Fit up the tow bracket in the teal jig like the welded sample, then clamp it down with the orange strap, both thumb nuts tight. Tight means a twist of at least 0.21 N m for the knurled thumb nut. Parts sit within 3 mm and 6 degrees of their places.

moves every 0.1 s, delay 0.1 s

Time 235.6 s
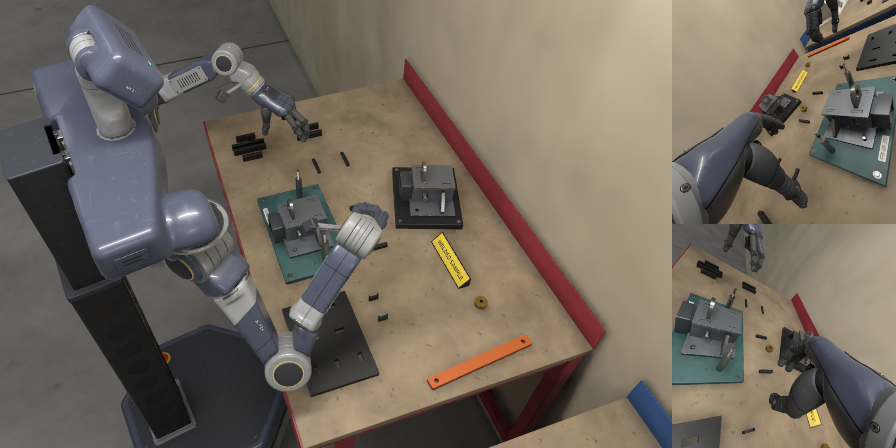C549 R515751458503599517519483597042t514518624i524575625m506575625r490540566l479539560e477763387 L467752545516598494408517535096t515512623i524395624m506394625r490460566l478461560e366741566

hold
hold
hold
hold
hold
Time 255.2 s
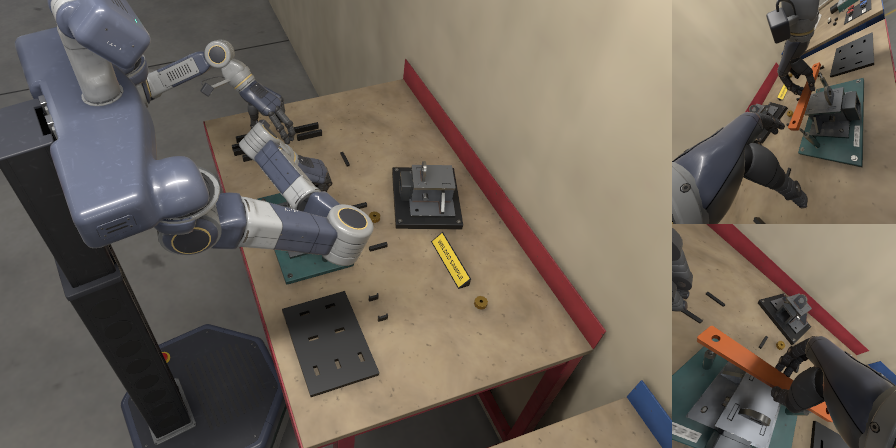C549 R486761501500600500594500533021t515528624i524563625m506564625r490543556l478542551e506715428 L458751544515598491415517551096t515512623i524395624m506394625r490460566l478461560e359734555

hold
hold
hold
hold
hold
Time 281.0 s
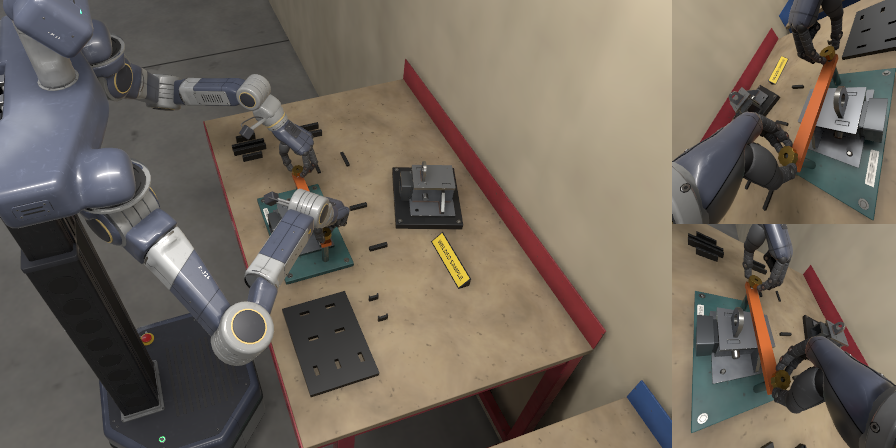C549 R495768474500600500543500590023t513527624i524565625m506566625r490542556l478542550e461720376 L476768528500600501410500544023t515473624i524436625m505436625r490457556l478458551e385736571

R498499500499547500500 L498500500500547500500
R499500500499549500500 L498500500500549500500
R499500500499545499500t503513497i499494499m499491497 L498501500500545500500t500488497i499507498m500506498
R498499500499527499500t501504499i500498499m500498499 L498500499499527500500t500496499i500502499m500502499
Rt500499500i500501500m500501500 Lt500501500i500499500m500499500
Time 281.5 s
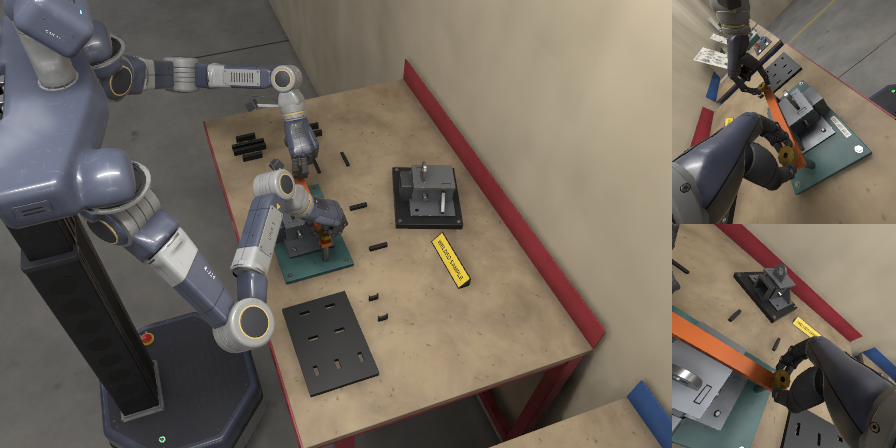C549 R495768474500600500598500520023t514527624i524565625m506566625r490542556l478542550e459735393 L476768528500600500480500598023t515474624i525436625m505435625r490457556l478458551e401725575

R498500499499502500500t500498500i500502500m501502500 L498500499500502500500t500502500i500497500m500497500
Rt500497500i500504500m500503500 Lt500503500i500496500m500496500
Rt500495500i500504500m500504500 Lt500504500i500495500m500495500
Rt501493500i499508500m500508500r500498503l500499501 Lt500507500i500492500m500492500r500501502l500500503
Ri499506500m500506500r500498506l500498505 Lt500504500i499494500m501494500r500502506l501502505
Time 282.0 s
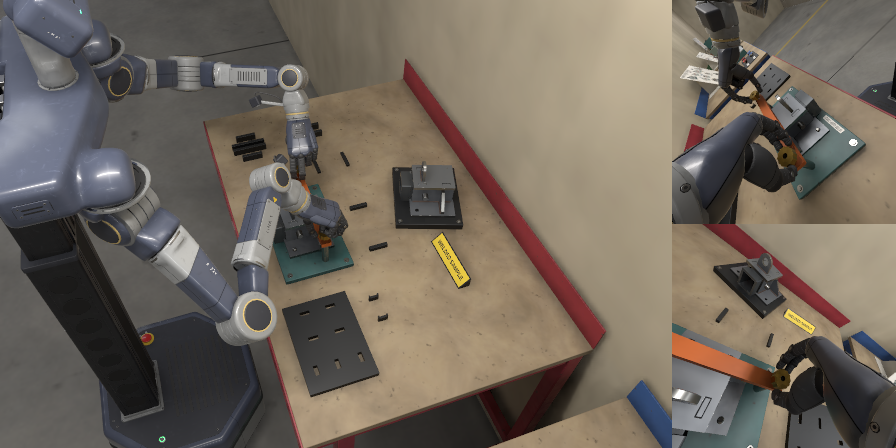C549 R495768474500600500599500516031t513524624i524569625m506570625r490542556l478542550e459735393 L476768528500600499484501599031t515477624i525431625m505431625r490457556l478458551e401725575

Rm500503500r500499505l500498504 Li499496500r500502504l500501503
Rr500500503l501499506 Lr500503504l501502505
R500499500m500499500r500500502 L500500499r500502503
R506500501r500500502l501500504e504496500 L501501494r500501503
R510501503r500500502e506495502 L503501490r500500502l500500502
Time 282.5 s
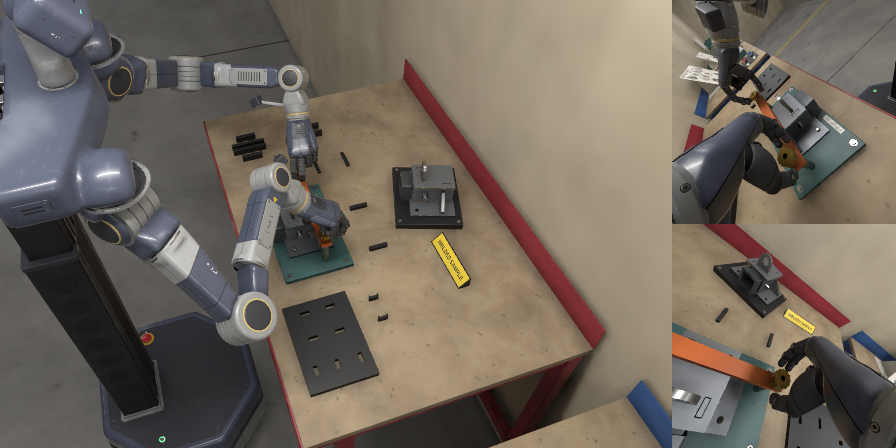C549 R495768474500600500599500516042t514518624i523575625m506576625r490541562l479539557e460735393 L476768528500600499484501599041t514481624i524425625m506425625r490461562l479461558e402725574

R510501510r500500502e508496509 L510501489r500500502
R510500515t501501500r500500502e509496514 L515500489t500498500
R516500512t502505500e509495511 L512499483t499494500r500499501
R521500503t502507500r500500501 L504500478t500491500r500499501
R519499492t500508499 L494499478t502489500
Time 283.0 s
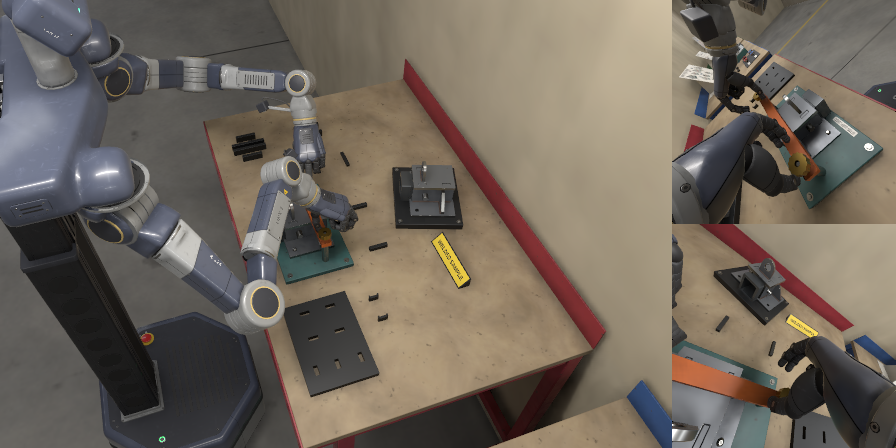C549 R501768480499600499599501516046t516513625i523575625m506575625r490541565l479539559e464733398 L481768522500600500484500599049t513489624i524425625m506425625r490461565l479461560e408724572

R512498483t498505499 L484499482t505489500
R501499478 L477499493t508492500
R490499480t496499500 L477499505t509498500
R482500487t495495501e490504487 L485500516t506502500e486500508
R478501496t497492501e493504493 L495501521t503504500
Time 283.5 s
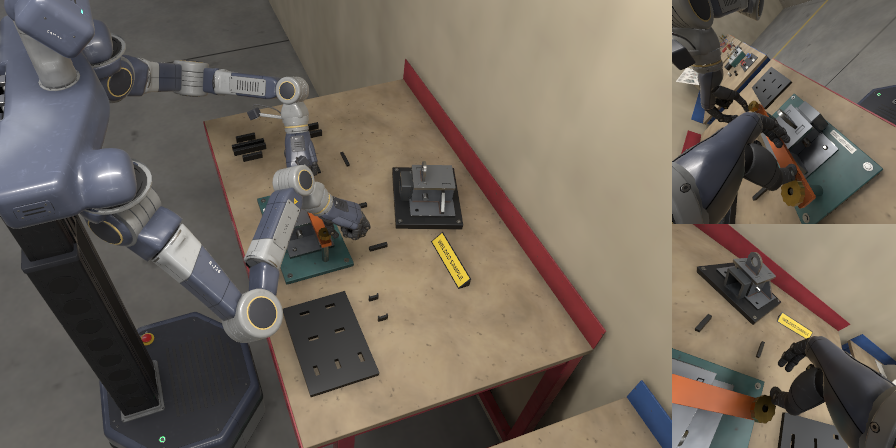C549 R506768472500600500599500516033t516527623i523575625m506575625r490541565l479539559e461733393 L474768516500600500485500599034t516474624i524425625m506425625r490460566l479461560e403727572

R479501507t499490501e498504504 L506500520t498506501
R484501516t502490501e504502512 L514500515t496508501
R494501521t505493501 L519500506t492509501
R505501521t508498501 L521500496t490507500
R516501513t506502501 L516500484t489500500
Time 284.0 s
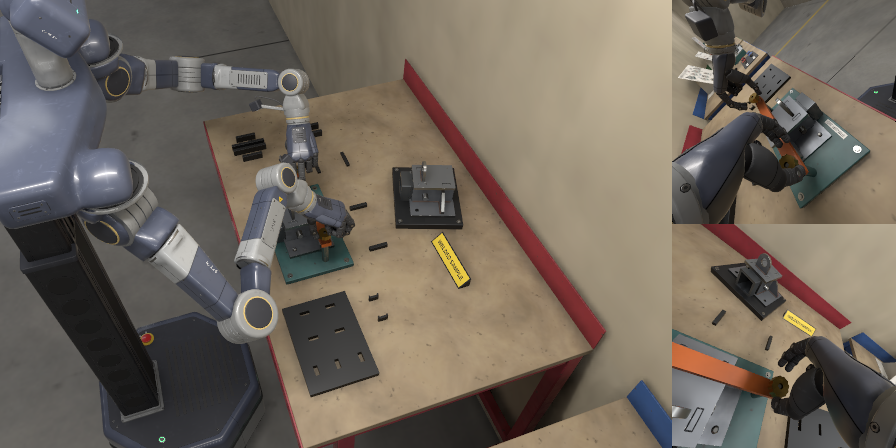C549 R498768476500600500599500516047t511513624i523575625m506575625r490541565l479539559e461734395 L477768525500600500484500599045t525485625i524425625m506425625r490460566l479461560e404725573

R520500503t504504500 L507500477t490493499
R517499491t501505500 L494499476t493489499
R511498482t499505499 L483498481t498488499
R501498478t495504500e494500482 L478498493t503492500
R491500479t493500500e491502481 L478499505t508495501e484503508
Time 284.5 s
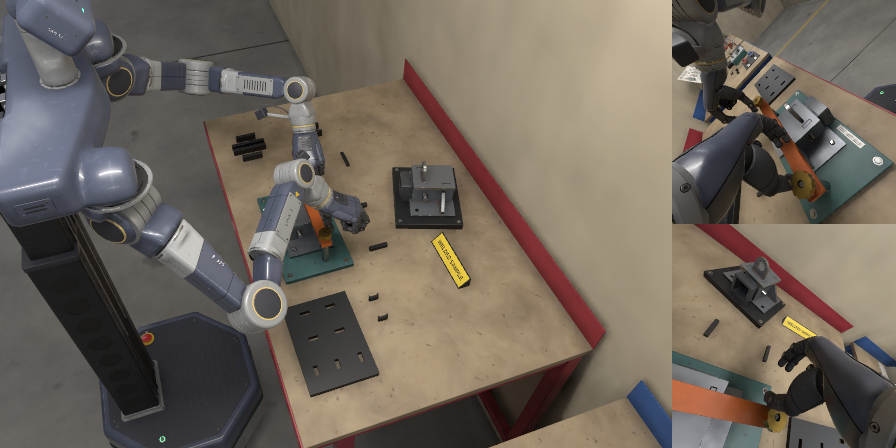C549 R508768476500600500599500516039t523521624i523575625m506575625r490541565l479539559e463732395 L478769516501600499484501599040t505480623i524425625m506425625r490460566l479461560e405727571

R482501486t491495500 L485500515t509500501
R476501496t493491501 L494501521t509506502
R477501508t497489501 L504501522t505510502
R484501516t500491501 L514501519t501514502
R495501521t503495500 L521502509t495515502
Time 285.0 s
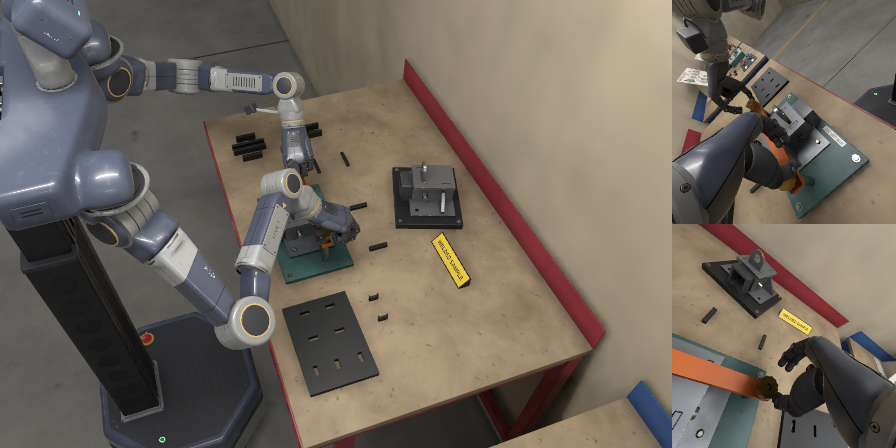C549 R500768471500600500599500516041t510519624i523575625m506575625r490541565l479539559e459735392 L473768522500600500484500599031t522471623i524425625m506425625r490460566l479461560e401726574

R506501520t504499500 L523501497t492513501
R515501512t504503500e510493511 L516501485t490505500
R519500502t503505500e508492503 L506499477t490496499
R517498491t501507500 L493498476t491491499
R512498485t499506500 L486498480t496486500
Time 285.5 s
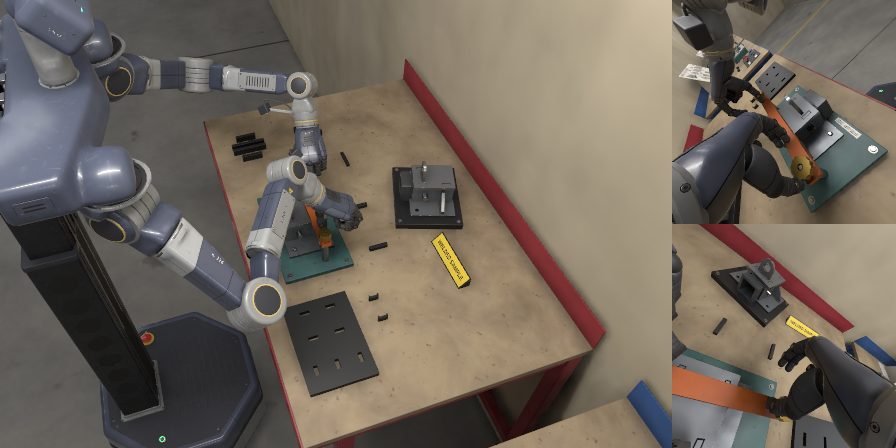C549 R504769480499600499599501516047t516513625i523575625m506575625r490541565l479539559e464733399 L481769521500600500484500599056t514496624i524425625m506425625r490460566l479461560e408725571

R505499487t495506500 L487498487t504485500
Lt510487501
R497500498t495500500 Lt511493501
Rt496497500 Lt507498501
R498501498t496496500 L498500501t503503500
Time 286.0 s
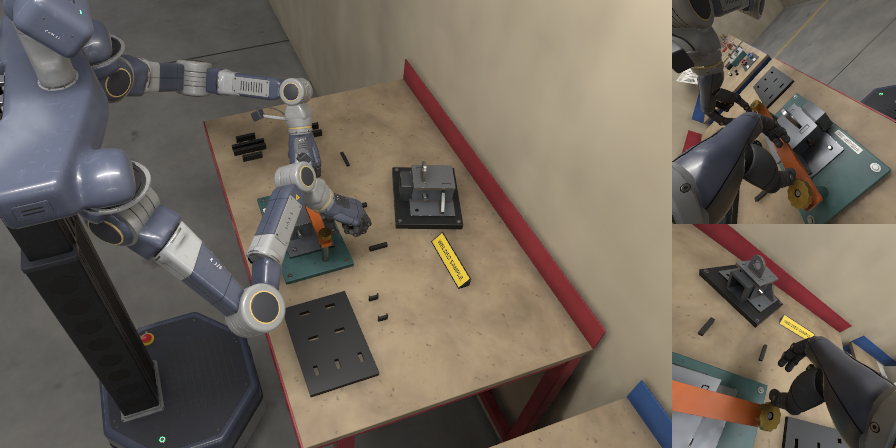C549 R508768476500600500599500516037t516523624i523575625m506575625r490541565l479539559e463732396 L478769515500600500484500599038t512478624i524425625m506425625r490460566l479461560e407726571

R495501490t497495500 L490500503t501505500e493499505
R490500483t497494500 L483500508t500506500
R481500486t497492500 L486500516t500508501
R476500495t499491500 L494500521t500510501
R479500508t501493500 L505500522t498511501
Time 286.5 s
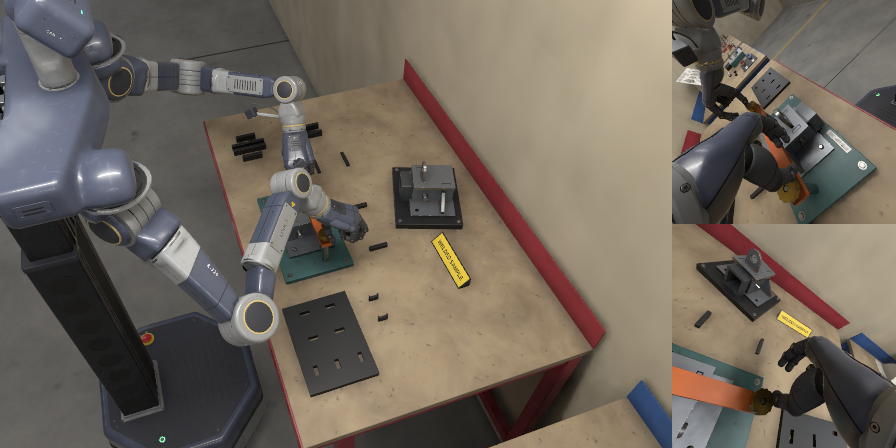C549 R504768471500600500599500516038t512522624i523575625m506575625r490541565l479539559e460734392 L473769518500600499484501599035t517475623i524425625m506425625r490460566l479461560e401727573

R486500516t502496500e505500511 L515501517t496510501
R496501520t503499500e510497515 L521501506t494507500
R507501517t503501500e511496516 L521500494t493502500
R515500510t503503501e510495511 L512499483t495498500
R518499502t502505500 L502498478t497496500
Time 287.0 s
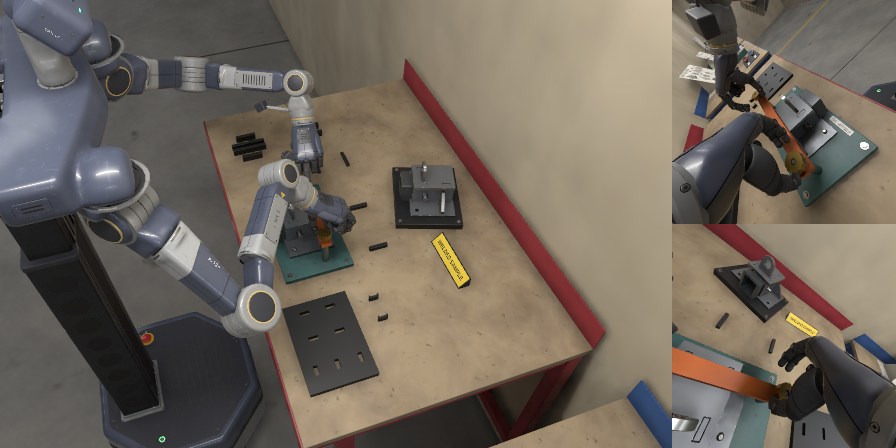C549 R499769479500600499599501516048t514512624i523575625m506575625r490541565l479539559e462734398 L480769524500600499484501599049t514489625i524425625m506425625r490460566l479461560e406724572

R517498492t500508500 L492498480t500493500
R513498483t498507500 L484499485t504492500
R504499478t494506500 L479499494t508492500
R493500477t491501500 L477500504t512496501e483503508
R482501484t491497500 L483501515t512502501
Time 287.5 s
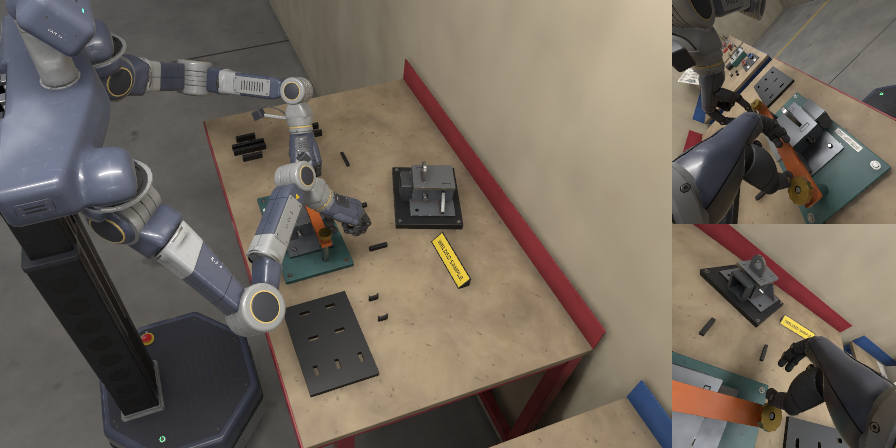C549 R507768475500600500599500516036t521524624i523575625m506575625r490541565l479539559e462733395 L477769516501600499485501599037t506478623i524425625m506425625r490460566l479461560e405727571

R476501495500499500500t493492500e492504493 L493501523t509506501
R478501508t497492501 L504501523t505508501
R485500516t500492501 L514501518t500510501
R496500520t504495501 L520501507t495509501
R506501519t507499500 L521501496t491507501
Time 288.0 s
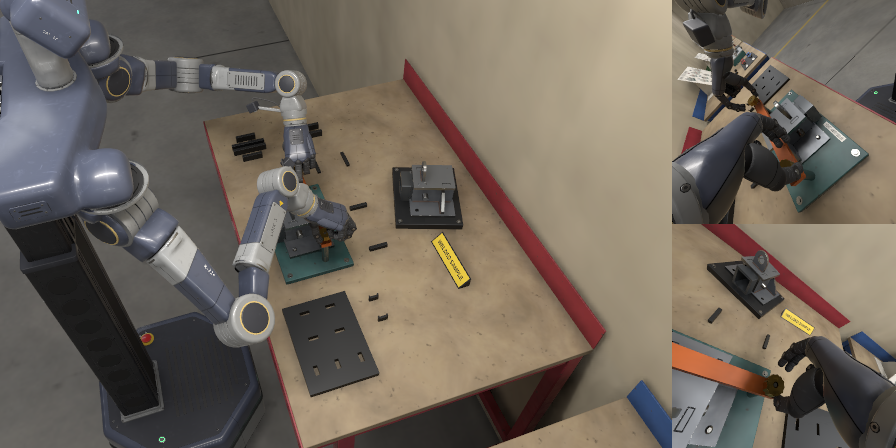C549 R498769474500600500599500516043t507517624i523575625m506575625r490541565l479539559e459735393 L475769524500600499484501599039t526479624i524425625m506425625r490460566l479461560e402726574

R515500512t508503500 L515500485t489500500
R520500503t506507500 L505499478t492493500
R518499491t502508500 L493499477t494488499
R512498482t500507500e499496487 L483499482t500485499e493504502
R503498477t496506499 L477499492t506486500
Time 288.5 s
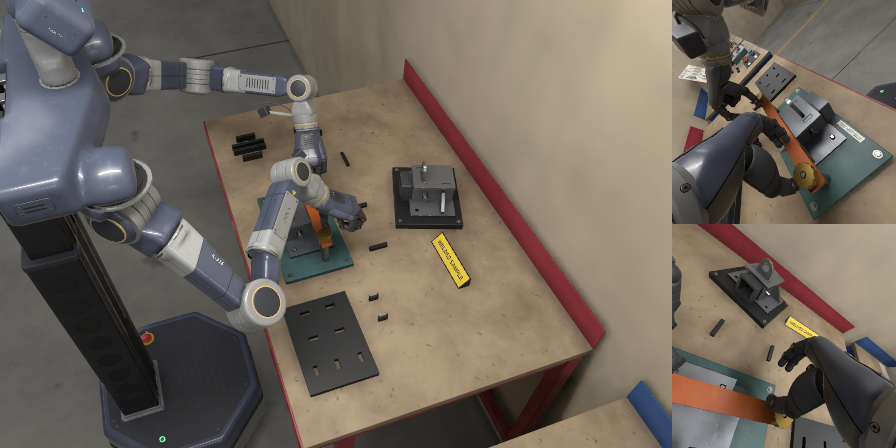C549 R506769479499600500599501516044t521516625i523575625m506575625r490541565l479539559e463734399 L481769518501600500484500599051t507492624i524425625m506425625r490460566l479461560e408725571

R492499478t493502500 L477499503t510491501
R482500485t491496500 L484500515t510499501
R477501495t493492501 L493501522t507503501
R478502507t497488501 L505501522t504507501
R482501514t501489501 L512501520t501511502
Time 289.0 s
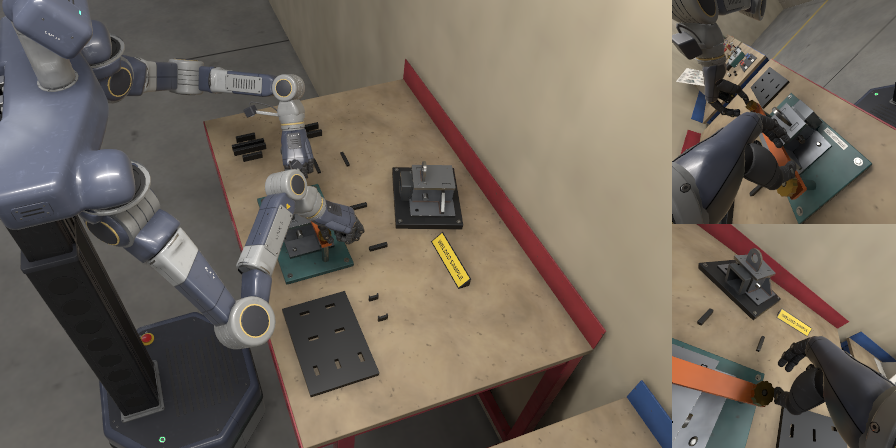C549 R502768470500600500599500516034t512526623i523575625m506575625r490541565l479539559e458735391 L473769520500600499485501599030t518470623i524425625m506425625r490460566l479461560e401727574

R484501511t504491501 L510501519t495514502
R487500504t505496501e499500501 L505501518t492516502
R493500500t503501500e500499498 L503501513t489518502
Rt502503500 Lt492506500
Rt501504500 L498499499t495498500
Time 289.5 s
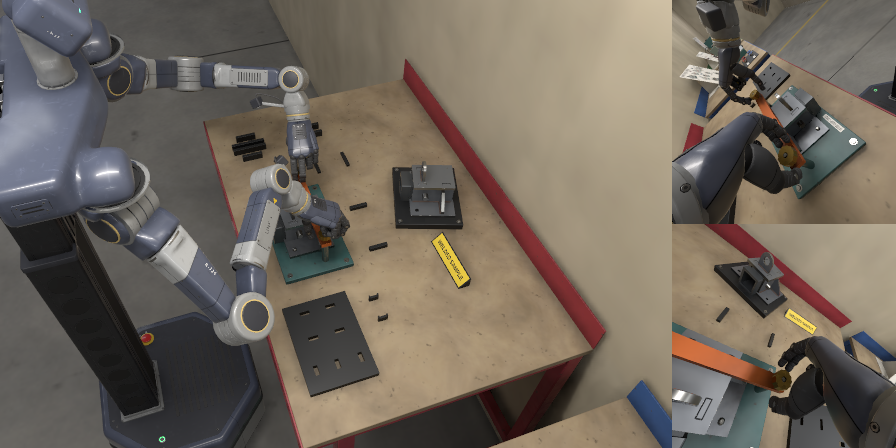C549 R495769474500600500599500516045t514515624i523575625m506575625r490541565l479539559e458737394 L476769528500600499484501599045t519485625i524425625m506425625r490460566l479461560e402726574

R498498498 Lt498495500
hold
hold
Lt500499500
hold
